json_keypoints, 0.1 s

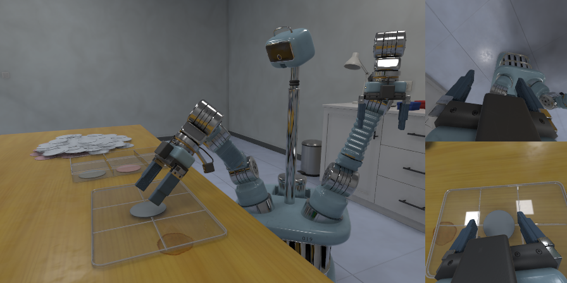R 742 -261 50, 55 -44 -71, -62 -78 0, 91. L 338 274 164, 0 0 -100, 0 -100 0, 94. Camera 1266 93 296, -92 -34 -21, -34 94 -2
{"right": {"points": [676.0, -208.0, 134.8, 776.8, -217.6, 49.7, 707.5, -304.3, 49.8]}, "left": {"points": [338.0, 274.2, 284.4, 337.8, 217.1, 164.4, 337.8, 331.1, 164.4]}}

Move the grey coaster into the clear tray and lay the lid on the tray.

{"right": {"points": [681.1, -212.7, 121.7, 781.8, -222.3, 36.6, 712.5, -309.0, 36.7]}, "left": {"points": [337.8, 274.1, 284.5, 337.7, 217.1, 164.5, 337.7, 331.1, 164.5]}}
